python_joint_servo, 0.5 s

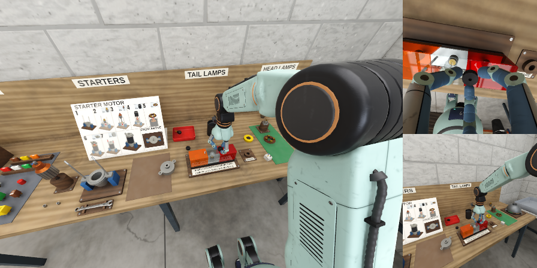R joints -1 15 99 0 55 113, 464 7 107, -1 0 -100, -37 -93 0, 29, tips 0 -22 146, 19 12 146, -20 10 146. Torso joints 160. Base. Camera 61 192 615, 71 -16 -69, -22 -98 0
arm.servo_j([-0.016, 0.261, 1.728, -0.005, 0.966, 1.968])
arm.gripper.move(0.029)
arm.move_thumb(0.000, -0.022, 0.146)
arm.move_index(0.019, 0.012, 0.146)
arm.move_middle(-0.020, 0.010, 0.146)
torso.move(0.160)
base.move(0.000, 0.000, 0.000)

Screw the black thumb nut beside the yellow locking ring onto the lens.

arm.servo_j([-0.013, 0.259, 1.731, 0.003, 0.962, 0.853])
arm.gripper.move(0.034)
arm.move_thumb(0.000, -0.025, 0.147)
arm.move_index(0.021, 0.012, 0.146)
arm.move_middle(-0.022, 0.013, 0.147)
